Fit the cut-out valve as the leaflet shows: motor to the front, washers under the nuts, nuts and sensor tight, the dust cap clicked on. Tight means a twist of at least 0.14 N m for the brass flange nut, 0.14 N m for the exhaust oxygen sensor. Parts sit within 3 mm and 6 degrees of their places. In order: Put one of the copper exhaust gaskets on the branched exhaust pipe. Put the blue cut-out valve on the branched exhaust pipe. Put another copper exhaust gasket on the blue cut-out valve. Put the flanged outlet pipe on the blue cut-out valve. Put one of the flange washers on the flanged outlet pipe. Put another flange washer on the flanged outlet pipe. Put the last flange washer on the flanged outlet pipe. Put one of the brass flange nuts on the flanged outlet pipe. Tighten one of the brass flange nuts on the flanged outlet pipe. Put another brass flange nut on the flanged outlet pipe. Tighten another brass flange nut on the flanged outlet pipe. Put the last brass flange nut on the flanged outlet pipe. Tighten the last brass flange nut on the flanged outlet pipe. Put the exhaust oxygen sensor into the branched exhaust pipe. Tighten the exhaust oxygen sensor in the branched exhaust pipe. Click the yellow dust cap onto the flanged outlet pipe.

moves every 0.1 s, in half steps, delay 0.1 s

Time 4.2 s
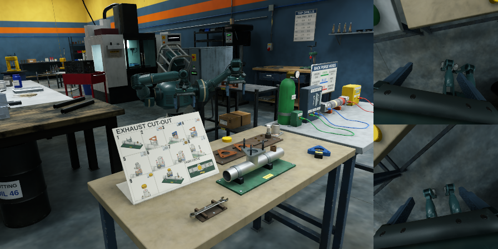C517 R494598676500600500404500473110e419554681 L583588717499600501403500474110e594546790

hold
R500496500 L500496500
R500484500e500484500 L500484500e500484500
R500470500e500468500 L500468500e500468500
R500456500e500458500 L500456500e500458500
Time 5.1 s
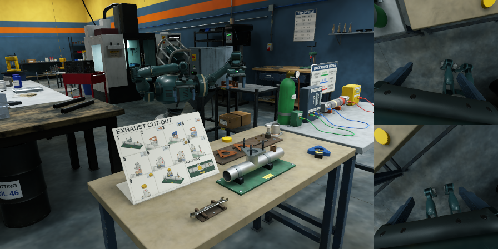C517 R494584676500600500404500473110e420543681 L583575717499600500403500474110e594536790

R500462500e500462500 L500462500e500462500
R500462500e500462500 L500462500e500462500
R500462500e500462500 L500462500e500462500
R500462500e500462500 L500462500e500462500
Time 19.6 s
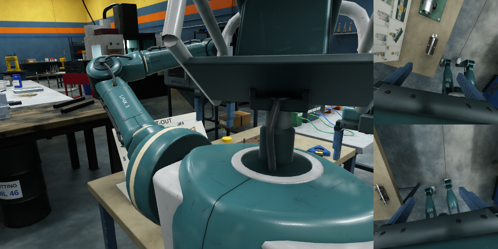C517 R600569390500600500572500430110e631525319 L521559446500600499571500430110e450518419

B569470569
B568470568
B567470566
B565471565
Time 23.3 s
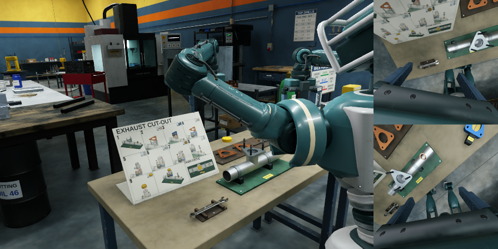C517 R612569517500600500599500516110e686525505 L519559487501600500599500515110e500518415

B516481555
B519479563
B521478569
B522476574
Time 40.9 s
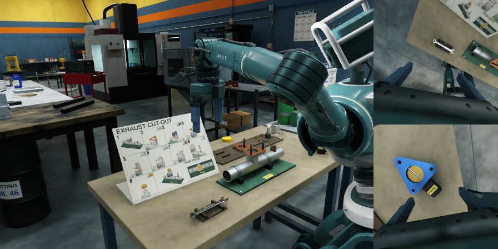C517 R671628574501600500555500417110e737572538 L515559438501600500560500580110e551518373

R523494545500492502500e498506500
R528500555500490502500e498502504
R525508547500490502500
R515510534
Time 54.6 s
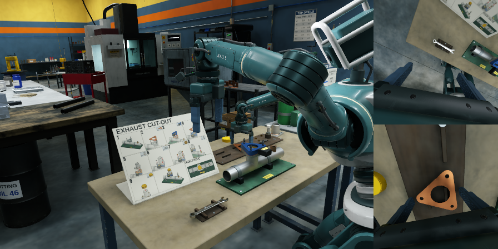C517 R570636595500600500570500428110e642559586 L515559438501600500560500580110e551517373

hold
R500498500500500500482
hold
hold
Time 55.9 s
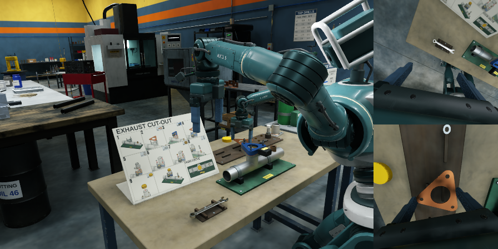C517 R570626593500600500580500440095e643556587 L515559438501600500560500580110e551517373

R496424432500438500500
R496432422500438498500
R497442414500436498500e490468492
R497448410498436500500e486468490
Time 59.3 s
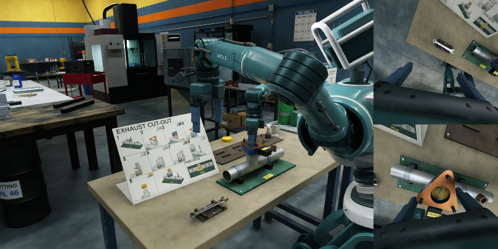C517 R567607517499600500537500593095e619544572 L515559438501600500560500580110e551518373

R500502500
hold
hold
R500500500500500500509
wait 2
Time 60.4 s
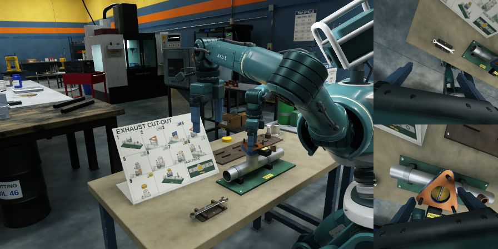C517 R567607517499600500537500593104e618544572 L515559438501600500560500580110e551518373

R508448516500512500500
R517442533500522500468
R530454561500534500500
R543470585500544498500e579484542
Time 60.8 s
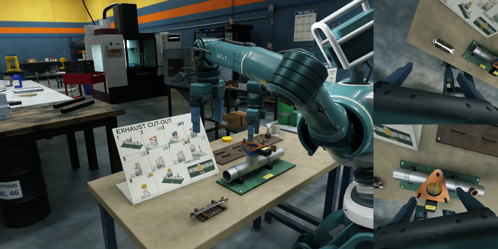C517 R570596522499600501547500588095e623540574 L515559438501600500560500580110e551518373

R549482597500548498500e589494543
R551490598500548498500e593500539
R551496598500548498500
R551498598500548500500
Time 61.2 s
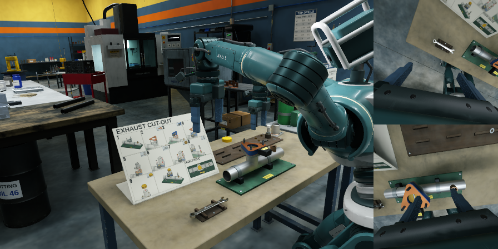C517 R580593543500600500575500566072e641538583 L515559438501600500560499580110e551518373

R549500599500548500500
R551502598502548498500
R551504598502548498500
R549506597500548498500e574514504
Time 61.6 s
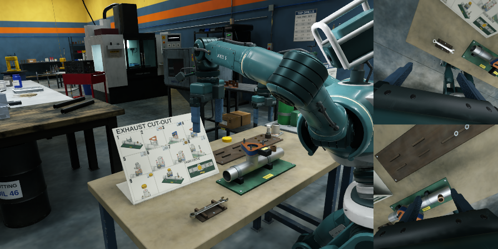C517 R591593564500600500594500535072e660542588 L515559438501600500560499580110e551518373

R549508599500548498500e566514500
R549510599500548498500e560516498
R551512596500546500500e552518496
R551512596502548500500e548516495
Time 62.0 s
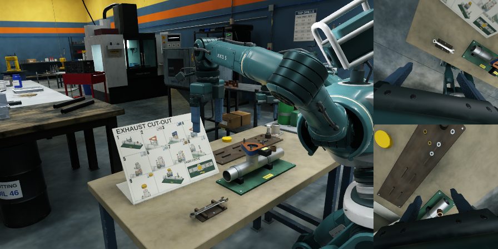C517 R602595585500600499600500500072e675545588 L515559438501600500560500580110e551517373

R549512599502548500500
R549514599500548500500
R549516597500548500500
R549518597502548498500
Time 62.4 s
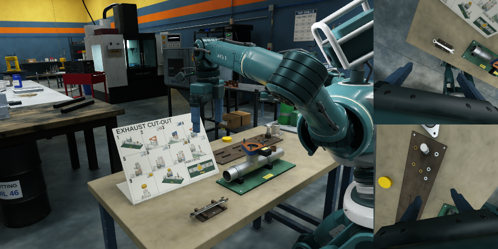C517 R612597606500600499594500465072e684549587 L515559438501600500560499580110e551518373

R549520597502548498500
R549522597500548500500
R549524597500548500500
R547526595502546500500e484500504
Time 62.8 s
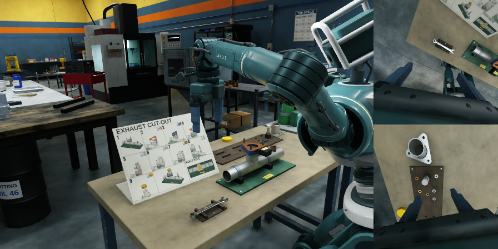C517 R623602627500600498575499434072e686552587 L515559438501600500560500580110e551518373

R547530595502546500500e476498505
R545534593502548500500
R539544581502544500500
R530550565502538500500
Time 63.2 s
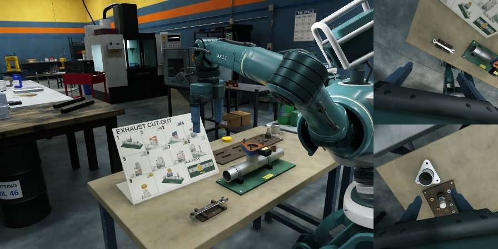C517 R633609647499600498547499412072e681552588 L515559438501600500560500580110e551518373

R517546539502526500500
R505534518502514500500
R498518504
hold
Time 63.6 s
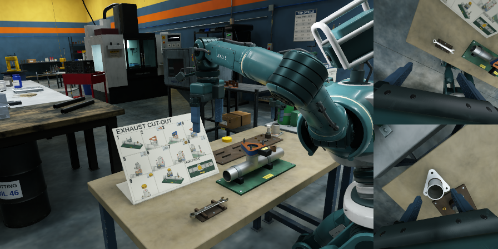C517 R637617654499600498532499405072e673556589 L515559438501600500560500580110e551518373

hold
hold
R498514500
R496530500502500502500
R496542500
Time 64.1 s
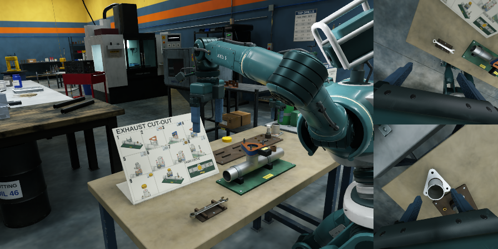C517 R636619655499600499532500405072e673557589 L515559438501600500560500580110e551518373

R498546500
R498542500
R498530500
R500522500
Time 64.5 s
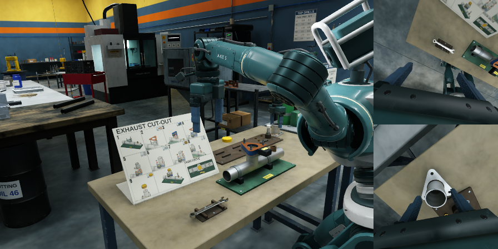C517 R636628655498600500532500405072e673560590 L515559438501600500560500580110e551518373

R500516500502500500500
R500510500
hold
hold
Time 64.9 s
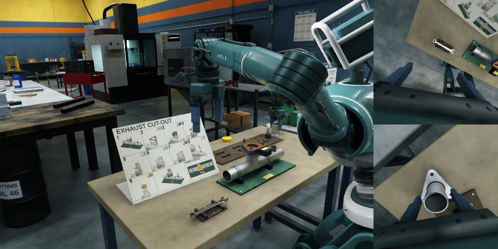C517 R636631655498600501532501405072e672562589 L515559438501600500560500580110e551518373

R500500500500500500473
hold
hold
hold
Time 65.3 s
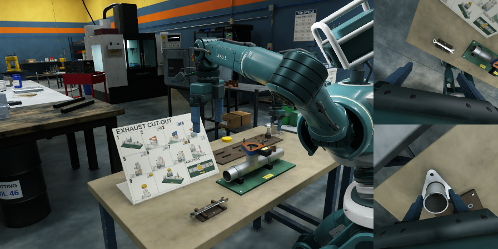C517 R636632655498600501532501405057e672562589 L515559438501600500560500580110e551518373

hold
hold
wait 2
R500488500
R500474500
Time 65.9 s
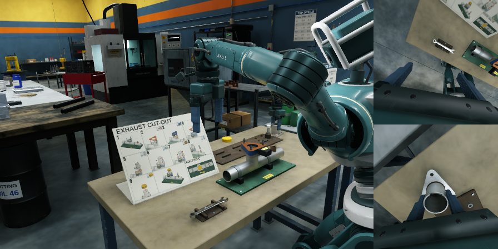C517 R636632654498600500532501405049e672562589 L515559438501600500560500580110e551518373

R500450500
R500428498
R496410490
R489404478500502500500
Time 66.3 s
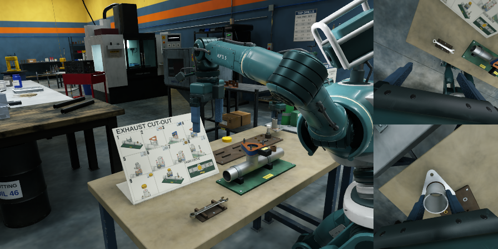C517 R636620654498600501532501405049e674558589 L515559438501600500560500580110e551518373

R475416455500504500500
R462432429
R455446415498504500500e538482489
R453454409498504500500e528482491
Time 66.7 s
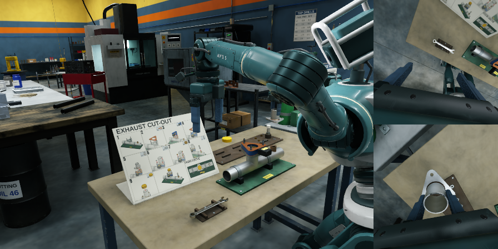C517 R630603643498600501530502405049e682552588 L515559438501600500560500580110e551518373

R451462405498504500500
R451466403
R451470401500504500500
R449472402500504500500
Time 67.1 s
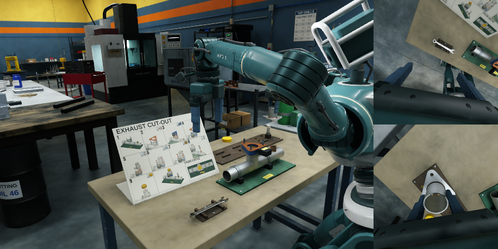C517 R620596623499600501527501404049e686550586 L515559438501600500560500580110e551517373

R449476402
R449478402498502500500e478482503
R449478402498504500500e472476503
R449480402498504500500
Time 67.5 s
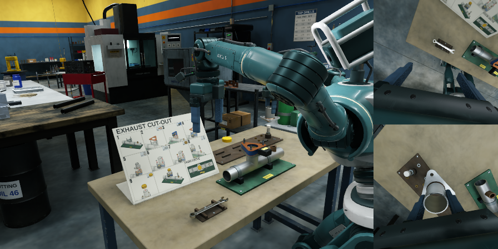C517 R610591602499600501525501403049e684547587 L515560438501600500560500580110e551518373

R447482400498504500500
R447484400
R449484402500502500500
R449486402500504500500e438470498
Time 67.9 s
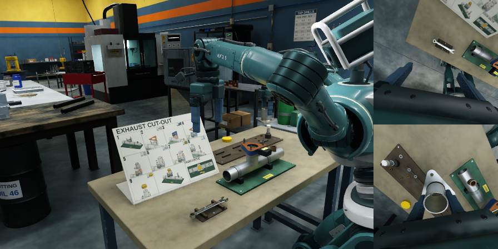C517 R599588581499600500522501403049e675543588 L515559438501600500560500580110e551517373

R449486402e434468494
R449488402500504500500e428468490
R449490402e421470484
R451490401500504500500e421472480
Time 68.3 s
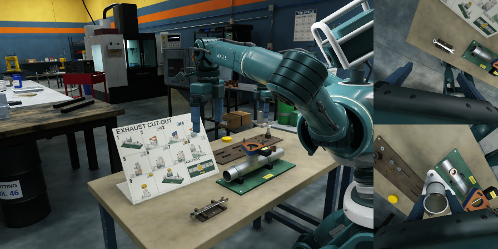C517 R588585560500600501519501402049e661536586 L515559438501600500560500580110e551517373

R449492402e415474473
R449494402498502500500e415474467
R449498402498504500500
R451502403
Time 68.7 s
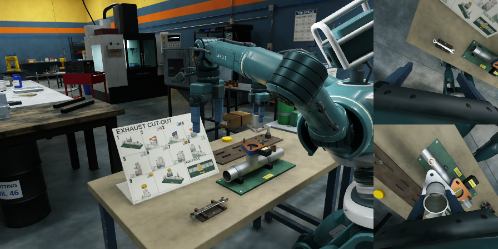C517 R577584538500600500517500401049e642531581 L515559438501600500560500580110e551518373

R455510413500502500500
R464516429500502500500
R479520457
R491520482
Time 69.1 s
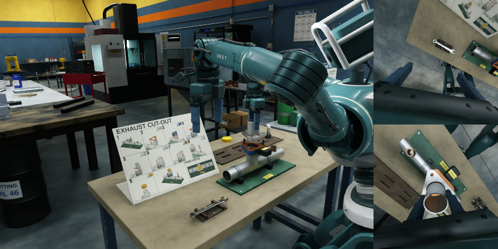C517 R569587522501600501515500401049e626529572 L515559438501600500560500580110e551518373

R498512496
hold
hold
hold
R502498502
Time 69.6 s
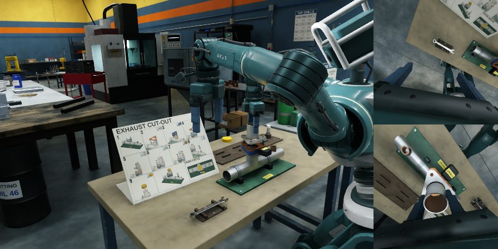C517 R568590520500600500515500401049e623530570 L515559438501600500560500580110e551518373

R502502502
R502508500500502502500
R502510500
R502510500
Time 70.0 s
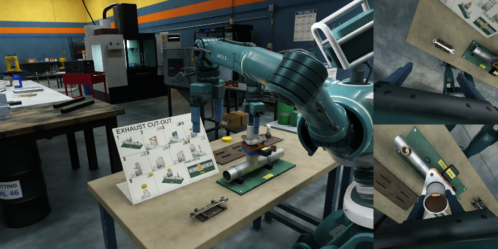C517 R568591520500600500515500401049e624530571 L515559438501600500560500580110e551518373

R500508500
R500508500
R500510500
R502510500
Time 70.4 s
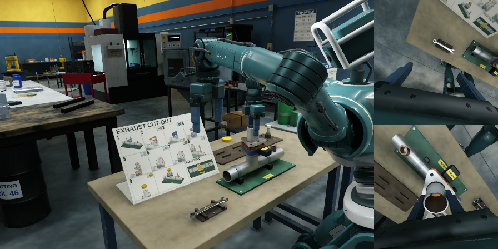C517 R568593520499600500514500401049e623531571 L515559438501600500560500580110e551518373

R502508500
R500508500
R500510500
R500510500
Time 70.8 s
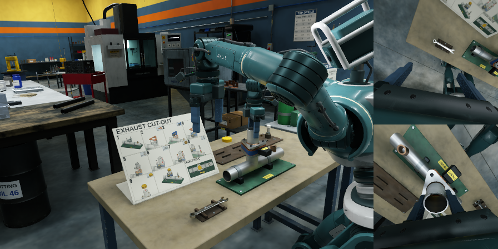C517 R568596520499600500514500401049e623532572 L515559438501600500560500580110e551518373

hold
hold
R500498500
hold
hold
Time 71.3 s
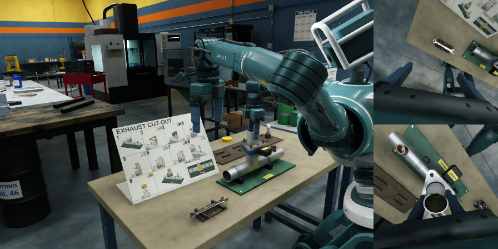C517 R568597520499600500514500401049e623533572 L515559438501600500560500580110e551518373

hold
R500500500500500500513
hold
hold
hold
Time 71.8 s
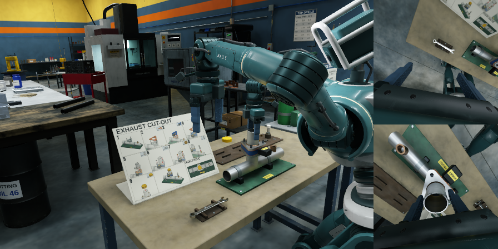C517 R568597520499600500514500401062e623533572 L515559438501600500560500580110e551518373

hold
hold
R500486500
R500470500
R502450506500502500500
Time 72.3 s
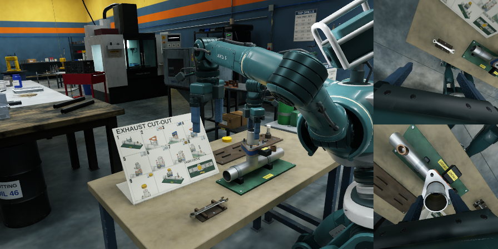C517 R568595520499600500514500401062e623533572 L515559438501600500560500580110e551518373

R507442520500504500463
R517456547500510500500
R528478575500514498500
R535496593500516498500
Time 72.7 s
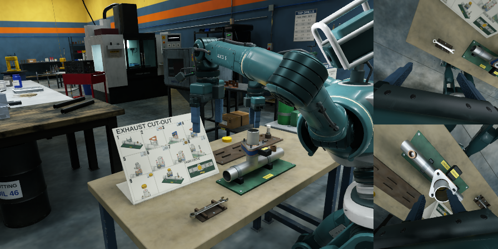C517 R571585527499600500509500400049e628529573 L515559438501600500560499580110e551518373

R537504599500516500500
R537512599500516500500
R535516597500516500500e571518528
R535520597500518498500e567518522
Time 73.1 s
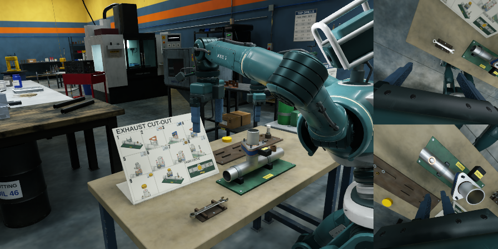C517 R579586548499600500497500400025e644533582 L515559438501600500560499580110e551518373

R535522597500518498500e563524520
R535528597500518500500e559526516
R535532595502516500500
R535534593502516500500
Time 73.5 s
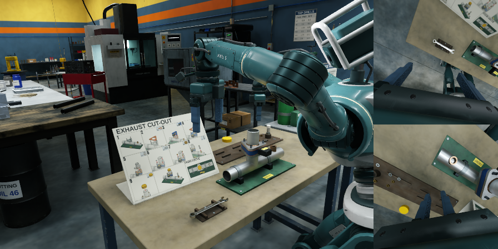C517 R586592569499600499484499401025e658538586 L515559438501600500560500580110e551518373

R535538591500518500500
R533544591500518500500
R533550589500516500500
R531556583500516500500
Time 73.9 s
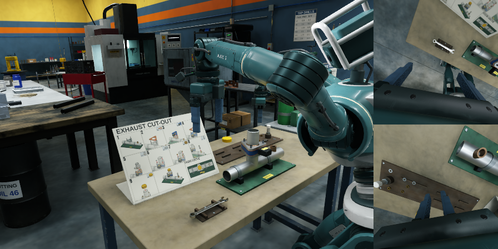C517 R593600589499600499472499404025e668544588 L515559438501600500560500580110e551518373

R530562579500518500500
R526572571502518500500
R524578561502516500500e504518502
R517582545502514500500e498520502
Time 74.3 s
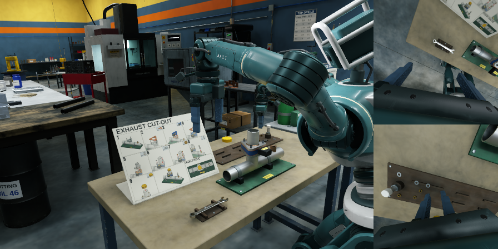C517 R599615605499600499460499409025e673550589 L515559438501600500560500580110e551518373

R509578530500514500500e492522502
R504562512500510500500
R502538504
R502518500502502500500
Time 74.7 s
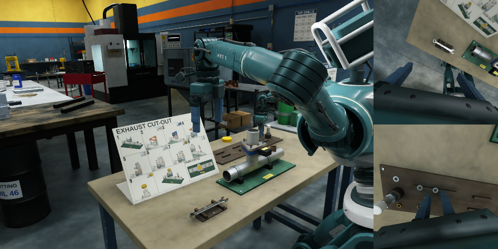C517 R601630611500600499452499412025e671555590 L515559438501600500560500580110e551518373

hold
hold
hold
R500510500
R500520500502500502500
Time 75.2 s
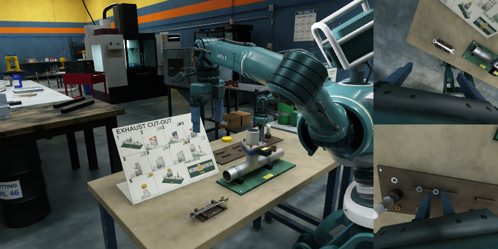C517 R601631611500600500451499413025e671555590 L515559438501600500560500580110e551518373

R500522498
R500518498
R500516500
R500516502
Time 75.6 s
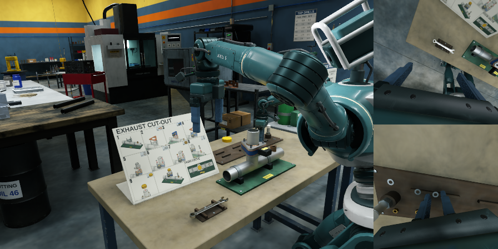C517 R601635610499600500451500413025e671557590 L515559438501600500560500580110e551518373

R500510500
hold
hold
R500504500498500500490
